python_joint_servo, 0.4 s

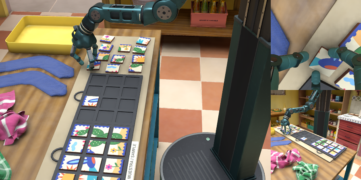R joints 34 26 61 11 -48 163, 513 -269 35, 0 0 -100, -93 36 0, 45, tips 0 -23 150, 30 17 153, -30 17 153. Torso joints 811. Base. Camera 680 946 879, -23 -74 -64, -95 32 -3
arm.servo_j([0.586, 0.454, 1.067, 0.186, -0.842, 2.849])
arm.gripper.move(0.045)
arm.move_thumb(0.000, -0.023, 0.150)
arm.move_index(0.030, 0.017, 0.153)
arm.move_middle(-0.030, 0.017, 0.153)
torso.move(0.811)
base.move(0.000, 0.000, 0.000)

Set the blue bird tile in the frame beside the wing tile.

arm.servo_j([0.572, 0.420, 1.220, 0.206, -0.968, 2.817])
arm.gripper.move(0.030)
arm.move_index(0.017, 0.010, 0.148)
arm.move_middle(-0.016, 0.009, 0.148)
